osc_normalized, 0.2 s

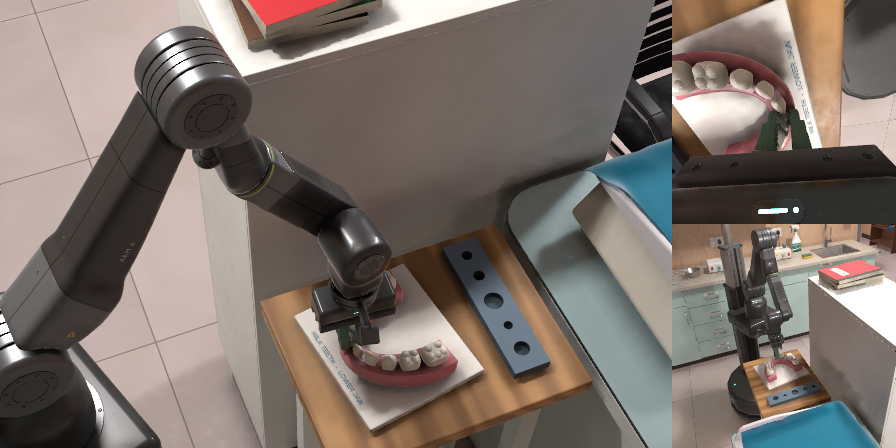R 479 -163 59, 0 0 -100, -92 40 0, 14. Base. Camera -122 -786 1462, 41 45 -79, 75 -66 2

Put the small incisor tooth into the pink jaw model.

[0.000, 0.000, -0.003, 0.000, 0.000, 0.000, 0.47, 0.000, 0.000, 0.000]
